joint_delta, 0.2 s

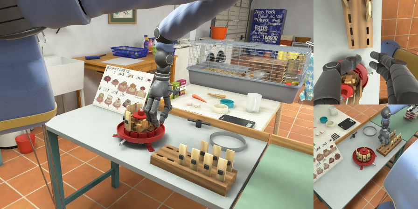R joints 105 34 -120 125 -66 2 -14, 578 -150 993, -7 -2 -100, -98 -19 7, 22, tips 0 -23 176, 15 21 178, -15 21 178. Torso joints 820. Base. Camera -22 -906 1415, 58 74 -34, 80 -60 4

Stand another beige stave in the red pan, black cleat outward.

R507559474498500486412501t500500500i500500500m500500500 B500500500
